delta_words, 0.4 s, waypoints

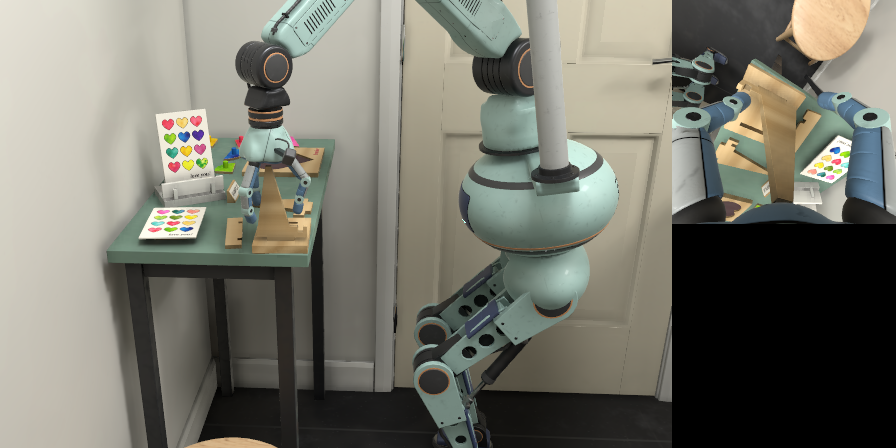R -123 504 1268, -1 100 -3, -100 0 1, 85, tips 0 -50 146, 43 26 147, -44 25 147. Camera 586, 0 39 92, 100 1 0

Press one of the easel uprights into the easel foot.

R right 1 down 1 tipaway 1t500500500i500500500m500500500
